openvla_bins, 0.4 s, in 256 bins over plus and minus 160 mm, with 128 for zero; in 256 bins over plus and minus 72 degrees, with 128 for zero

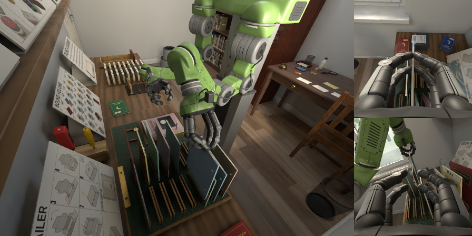R -58 -89 693, 40 62 -67, -88 45 -11, 20, tips 19 -18 147, 18 18 146, -18 18 146, -18 -18 147. L 82 76 454, 25 97 -3, -92 23 -33, 0, tips 18 7 146, 18 -7 146, -18 -9 147, -18 9 147. Base. Camera 695, 5 -75 -66

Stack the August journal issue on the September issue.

168 185 73 121 117 141 41 128 128 128 128 128 128 128 128 128 128 128 128 128 128 128 128 128 128 0 128 128 128 128 128 128 128 128 128 128 128 128 128 128 128
